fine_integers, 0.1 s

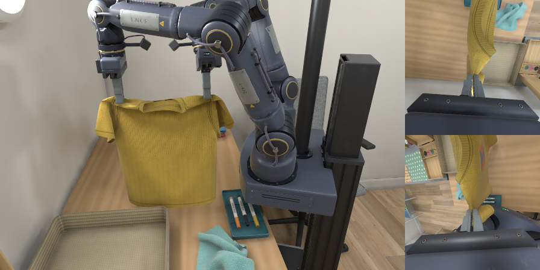R 261 201 1196, -12 31 -94, 33 -88 -34, 3. L 491 290 1198, 0 -1 -100, -35 94 0, 4. Base. Camera 46 1000 1473, 25 -86 -44, -96 -27 -2
26111,20057,119615,-27594,-4961,939,326,49059,29012,119827,5577,-30873,70,358,0,0,0

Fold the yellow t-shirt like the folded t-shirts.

26103,20061,119539,-27579,-4979,958,62,49042,29067,119676,5603,-30878,70,82,12,0,-4
